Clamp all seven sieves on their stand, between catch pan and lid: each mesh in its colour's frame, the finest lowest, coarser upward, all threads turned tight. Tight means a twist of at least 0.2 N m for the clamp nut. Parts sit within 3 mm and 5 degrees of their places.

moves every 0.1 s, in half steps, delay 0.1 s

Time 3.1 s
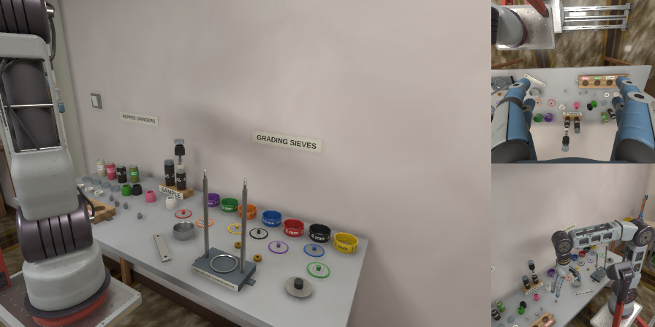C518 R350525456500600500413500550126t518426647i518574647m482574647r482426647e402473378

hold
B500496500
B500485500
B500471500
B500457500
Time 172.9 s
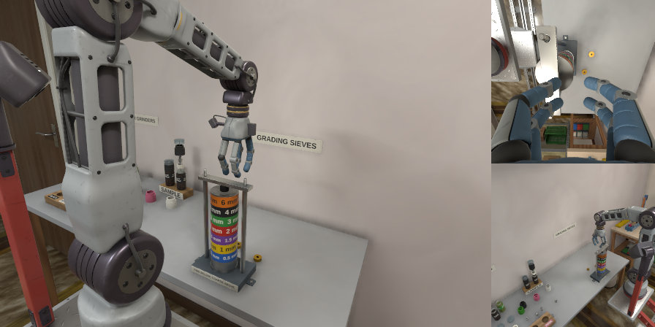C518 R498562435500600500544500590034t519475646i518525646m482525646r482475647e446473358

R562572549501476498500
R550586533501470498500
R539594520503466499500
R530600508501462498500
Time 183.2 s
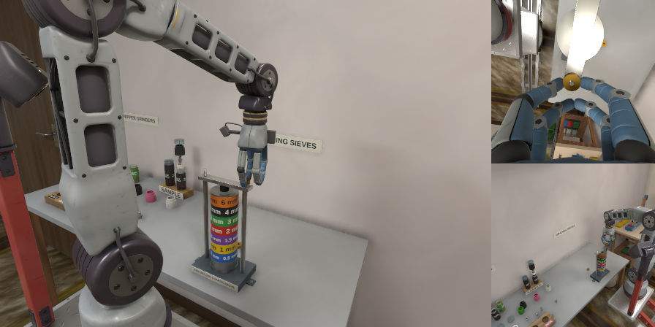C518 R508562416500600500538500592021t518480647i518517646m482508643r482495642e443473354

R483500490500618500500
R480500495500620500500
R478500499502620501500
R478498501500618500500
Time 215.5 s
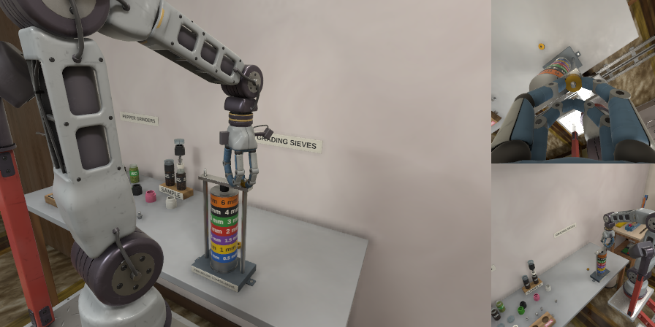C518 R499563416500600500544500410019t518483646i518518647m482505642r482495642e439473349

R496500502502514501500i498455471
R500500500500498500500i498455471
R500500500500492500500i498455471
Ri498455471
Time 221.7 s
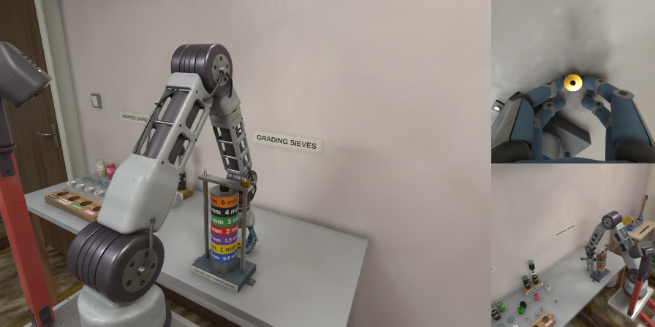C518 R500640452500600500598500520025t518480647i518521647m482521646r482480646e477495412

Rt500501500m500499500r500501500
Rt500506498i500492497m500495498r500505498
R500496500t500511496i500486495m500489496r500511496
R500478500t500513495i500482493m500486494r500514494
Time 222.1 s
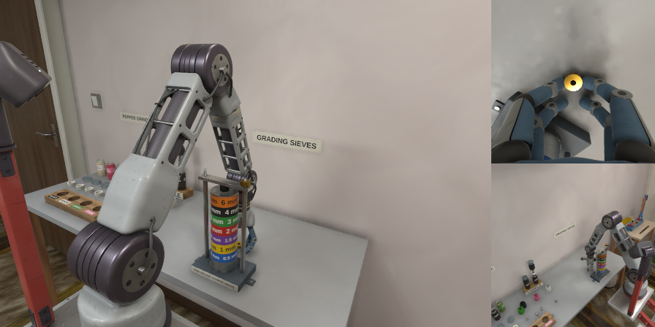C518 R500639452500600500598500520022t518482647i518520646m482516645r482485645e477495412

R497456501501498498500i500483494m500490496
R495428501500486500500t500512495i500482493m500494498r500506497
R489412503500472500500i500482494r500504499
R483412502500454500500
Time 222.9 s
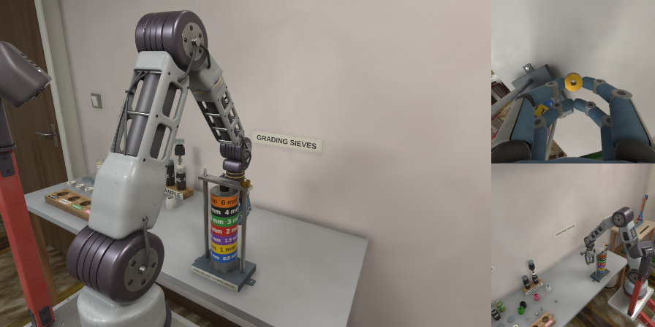C518 R495612453500600500576500565020t518483646i518519646m482507642r482494642e465483396

R472438505500426500500
R472440505500426500500
R472438505500426500500
R471436506500426500500
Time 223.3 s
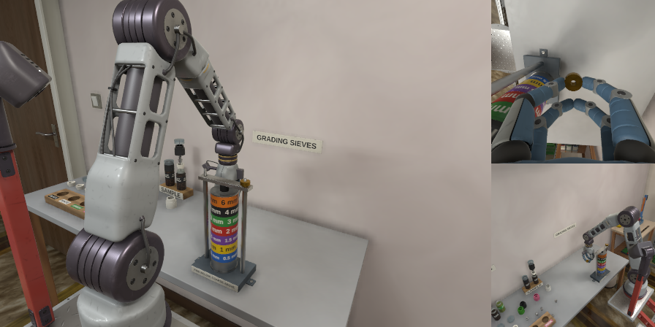C518 R489599454501600500532499595020t518483646i518519646m482507642r482494642e459479387

R470438508499426502500
R472438509499426502500
R472436509500424500500
R473436510500424500500
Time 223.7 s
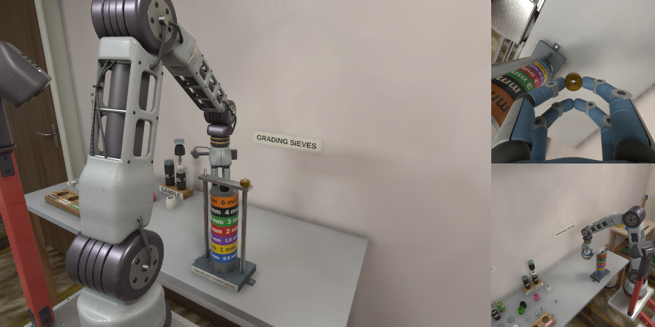C518 R482586455500600500478500597020t518483646i518519646m482507642r482494642e454476380

R472438512500426500500
R474442508499426502500
R475446499499426502500
R481454493500426500500
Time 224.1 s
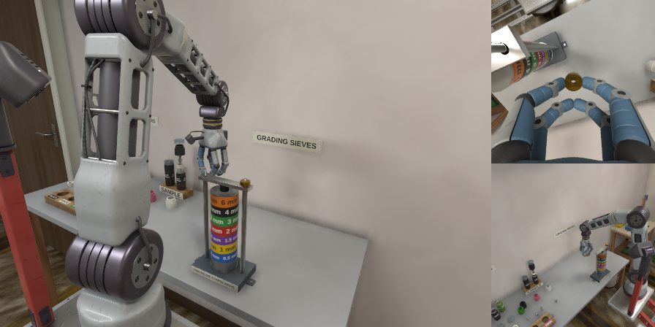C518 R477573457500600500430500571020t518483646i518519646m482507642r482494642e451475375

R482460487500426500500
R485466482500426500500
R486468476500426500500
R488470472500426500500
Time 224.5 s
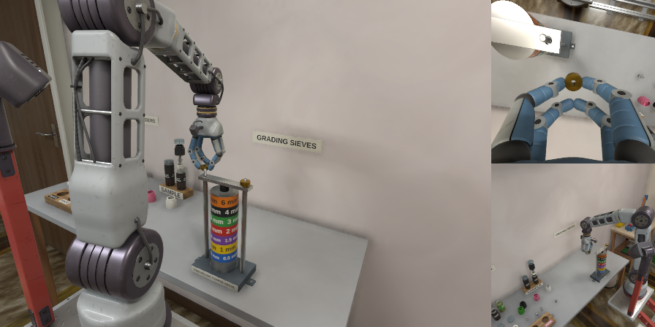C518 R473564454501600500403500525020t518483646i518519646m482507642r482494642e448474369

R486472471499426502500
R487474470499426502500
R488476468498426499500
R489476466500424500500
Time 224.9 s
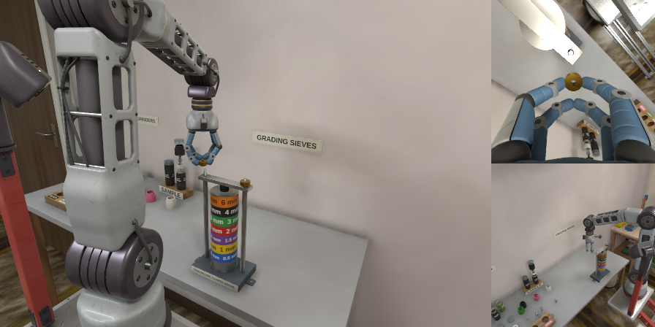C518 R470559448500600500404500471020t518483646i518519646m482507642r482494642e446473361

R489480466500426500500
R491484467500430500500
R492488470500438500500
R494496478499454502500
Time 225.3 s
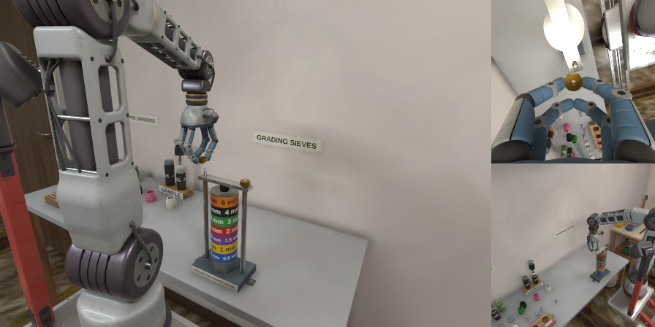C518 R468555441500600500432501427020t518483646i518519646m482507642r482494642e444473353

R496504486498470499500
R499506495498486499500
R499502497500496500500
hold
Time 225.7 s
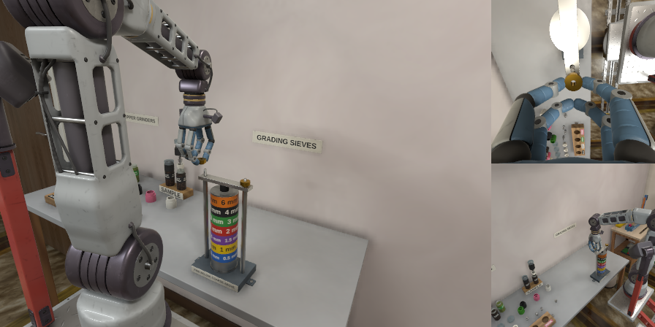C518 R468555438501600500447500415020t518483646i518519646m482507642r482494642e443473350

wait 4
R503500499
R506502497
R509504496
R509506496
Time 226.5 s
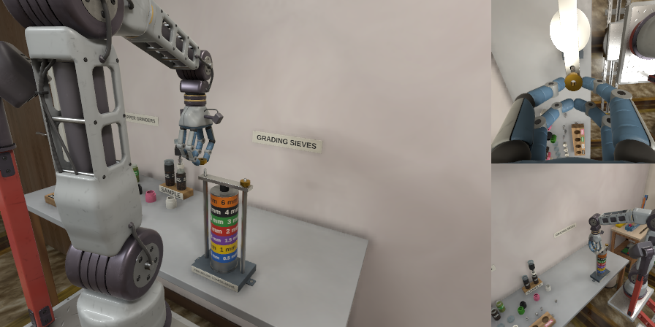C518 R468555438500600500447500415020t518483646i518519646m482507642r482494642e443473350

R509506496
R508506493
R508506493
R506506497
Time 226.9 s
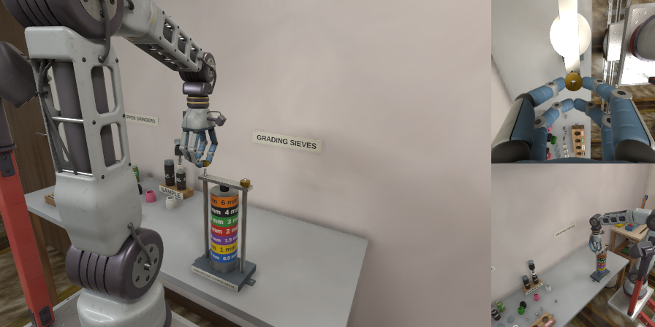C518 R470557437500600500447500415020t518483646i518519646m482507642r482494642e443473350

R504508500
R503510499
R503512499
R501512498
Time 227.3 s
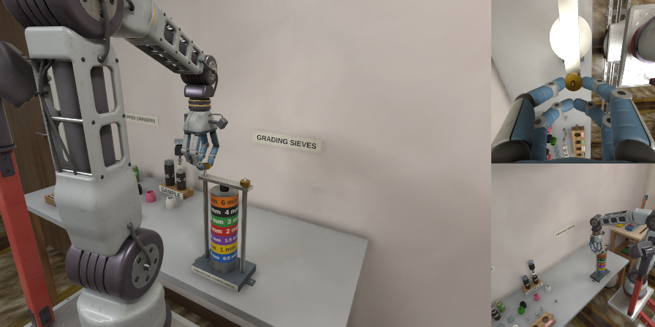C518 R471558436500600500447500415020t518483646i518519646m482507642r482494642e443473350

R500498500
hold
hold
hold
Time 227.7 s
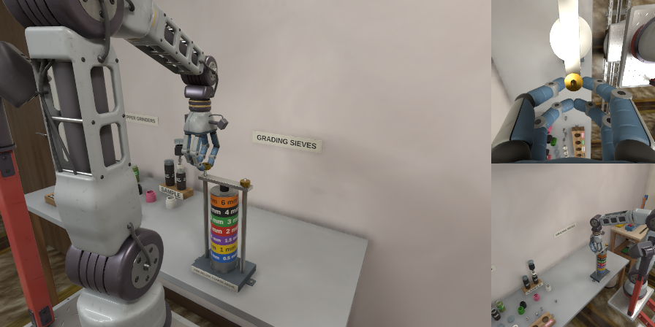C518 R471558436500600500447500415020t518483646i518520647m482507642r482494642e443473350

Rt500511496i500481493r500505498
hold
hold
R497500501
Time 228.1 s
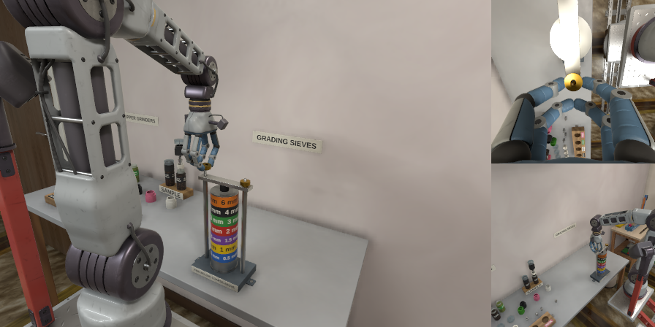C518 R471559436500600500447500415020t518483646i518519646m482507642r482494642e443473350

R495500501
R495502501
R497506501
R500510500
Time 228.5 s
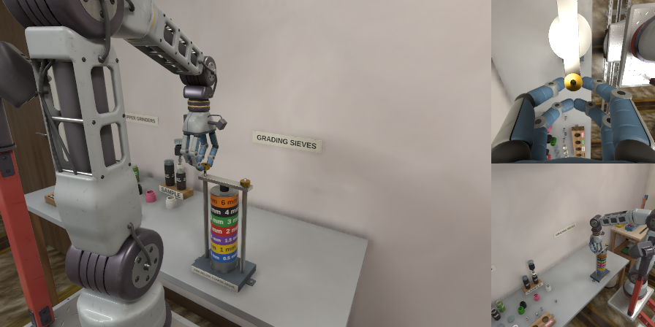C518 R470559436500600500447500415020t518483646i518519646m482507642r482494642e443473350

R499510502
R499510502
R499510502
R500512500
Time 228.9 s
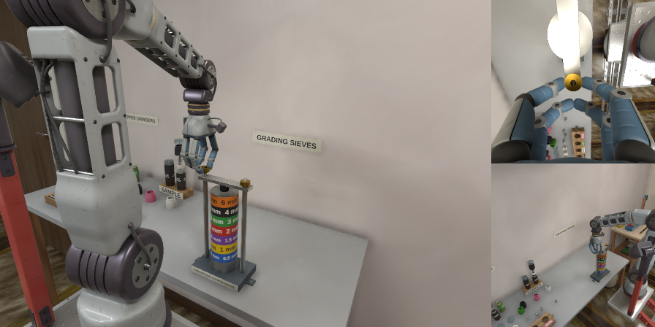C518 R470561437500600500447500415020t518483646i518519646m482507642r482494642e443473351

R500512500
R500508500
R500504500
R500500500
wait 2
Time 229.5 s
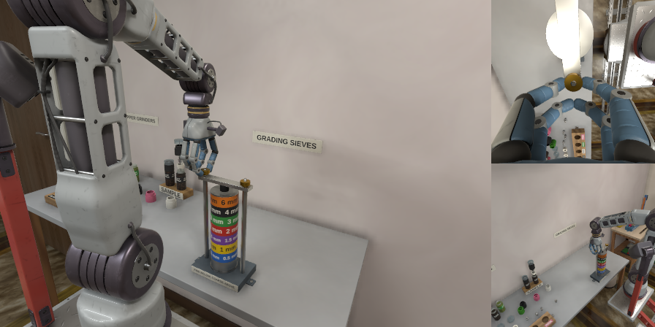C518 R470563437501600500447500415020t518483646i518519647m482507642r482494642e443473351

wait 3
R502500504500522500500
R506500506500548500500
R508500509500580500500
R513500510500604500500
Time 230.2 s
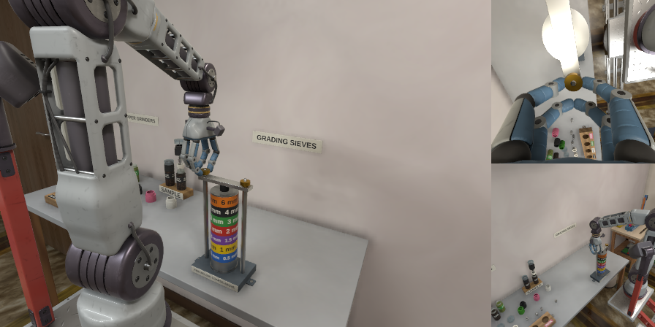C518 R471563437501600500434500425020t518483646i518519647m482507642r482494642e443473352

R517500507500614500500
R517500503500618500500
R516500500500618500500
R516500496500618500500
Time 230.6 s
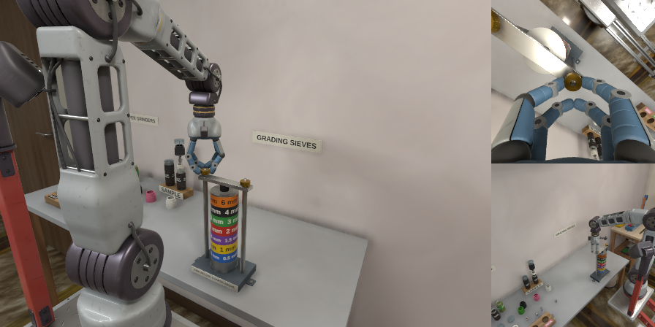C518 R474563439500600500400500495020t518482647i518519646m482507642r482494642e444473354

R516500493500620500500
R513500489500620500500
R510500487500618500500
R506500485500618500500
